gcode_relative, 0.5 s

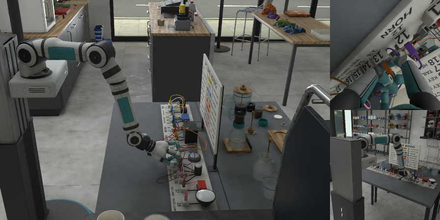R 733 -198 49, 85 -1 -53, 53 -10 84, 38, tips 0 28 99, 13 3 142, 16 21 108, -16 21 108, -11 3 140. Base. Camera 561 -1636 1022, 6 90 -44, 100 -6 2

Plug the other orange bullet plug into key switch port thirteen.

G91 G1 X0.4 Y0.9 Z7.6 A0.2 B-0.2 C-7.9 S38.4
